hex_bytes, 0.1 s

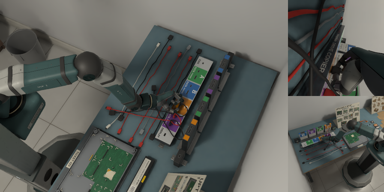R 69 1388 625, 74 52 -42, 55 -12 82, 7, tips 11 32 107, 18 62 108, 6 45 63. Base. Camera 1431, -7 89 45, 100 7 0

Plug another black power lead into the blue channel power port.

7F98077FC800800800FFF800800800800800800800800800800800800
